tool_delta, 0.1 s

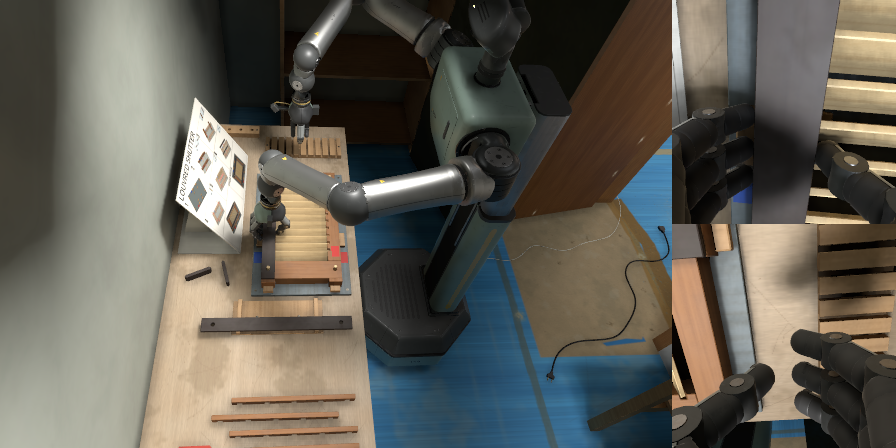R -22 1143 1195, 0 100 0, -6 0 100, 11, tips 0 -15 145, 23 14 147, 0 13 146, -23 13 147. L -101 1235 863, -5 100 2, 100 5 6, 38, tips 0 29 145, 23 -27 147, 0 -27 147, -23 -27 147. Base. Camera 1289, 7 81 59, 100 -9 0

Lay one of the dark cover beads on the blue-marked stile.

R501500498500500500501t500500500i500500500m500500500r500500500 L499499487500500500502t500502500i500497500m500498500r500498500 B500500500
